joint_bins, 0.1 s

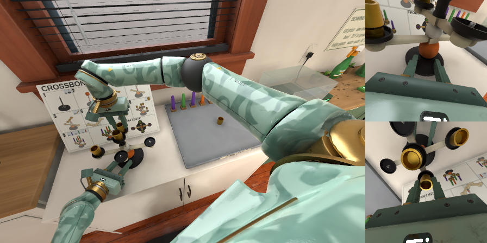R joints 96 12 -92 67 -124 104 52, 579 -54 148, 0 1 -100, 48 88 1, 29. L joints 18 20 -38 98 64 -29 150, 499 0 27, 57 -76 -30, -80 -60 0, 41. Torso joints 278. Base. Head -37 48. Camera 153 -46 552, 54 -40 -74, -60 -80 0

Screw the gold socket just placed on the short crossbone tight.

126 128 132 128 122 132 168 0 128 128 128 128 128 128 128 93 128 128 128 128 128 128
